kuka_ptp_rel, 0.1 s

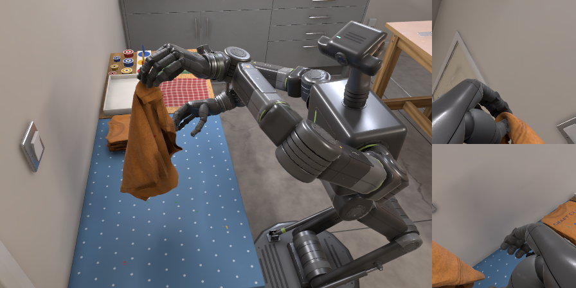R joints 85 49 -70 133 25 -78 146, 524 -93 1059, 58 70 -41, 77 -64 0, 59, tips 15 10 124, 21 84 125, 4 84 125, -12 85 122, -28 87 109. L joints 132 15 -94 90 22 -96 84, 607 66 1331, 84 33 -42, -39 -16 -91, 0, tips 14 -45 122, 22 -59 126, 4 -58 125, -12 -53 122, -28 -55 109. Torso joints 219. Base. Camera 565 726 1714, -13 -74 -66, -99 16 2

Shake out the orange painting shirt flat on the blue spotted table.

R: PTP_REL {A1 0.75, A2 -3.30, A3 -1.30, A4 -1.52, A5 -1.90, A6 -2.76, A7 2.09}
R: GRIP(59.0)
R: SET_ring({ring_x 0.0, ring_y -1.1, ring_z 0.0})
